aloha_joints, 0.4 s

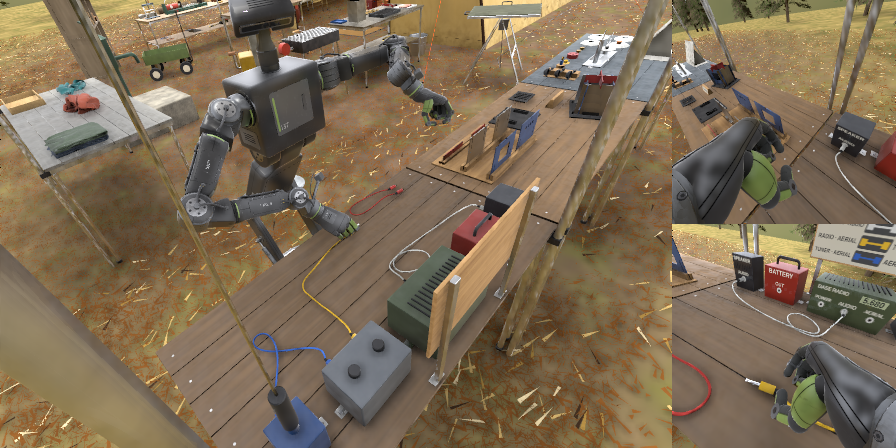R joints 50 53 -92 123 14 -43 96, 371 -69 41, -7 47 -88, 99 16 0, 10, tips 17 29 106, 18 65 108, 6 44 74, -10 40 66, -21 39 60. L joints 100 78 -97 132 48 -84 126, 457 336 269, 40 -24 -88, -51 -86 0, 10, tips 17 -29 106, 17 -65 108, 6 -44 74, -10 -40 66, -22 -40 59. Torso joints 442. Base. Camera 1023 -676 827, -58 50 -65, 72 69 -11
[1.742, 1.358, -1.698, 2.308, 0.843, -1.474, 2.192, 0.11, 0.017, -0.029, 0.106, 0.017, -0.065, 0.108, 0.006, -0.044, 0.074, -0.010, -0.040, 0.066, -0.022, -0.040, 0.059, 0.873, 0.920, -1.599, 2.151, 0.248, -0.746, 1.673, 0.10, 0.017, 0.029, 0.106, 0.018, 0.065, 0.108, 0.006, 0.044, 0.074, -0.010, 0.040, 0.066, -0.021, 0.039, 0.060, 0.442, 0.000, 0.000, 0.000]

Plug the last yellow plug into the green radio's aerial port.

[1.742, 1.358, -1.697, 2.308, 0.844, -1.474, 2.191, 0.11, 0.017, -0.028, 0.107, 0.017, -0.065, 0.108, 0.006, -0.044, 0.075, -0.010, -0.040, 0.066, -0.021, -0.039, 0.058, 0.884, 0.910, -1.628, 2.124, 0.240, -0.716, 1.670, 0.09, 0.017, 0.031, 0.106, 0.018, 0.064, 0.108, 0.006, 0.044, 0.075, -0.010, 0.040, 0.066, -0.021, 0.039, 0.060, 0.442, 0.000, 0.000, 0.000]
